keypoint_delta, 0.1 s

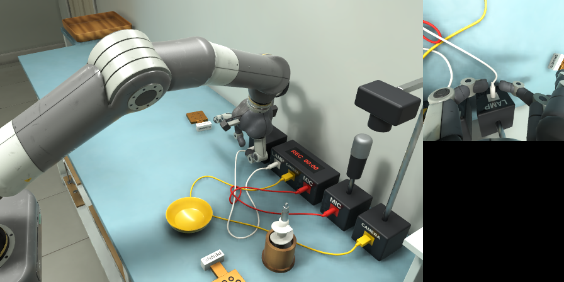R 95 644 880, -12 96 24, -43 -27 86, 19, tips 0 -22 158, 30 124 157, 0 20 160, -30 123 159. Base. Camera 689, 0 57 82, 100 0 0

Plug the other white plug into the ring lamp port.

R495492495502502496498499504t500500500i500500500m500500500r500503497 B500500500
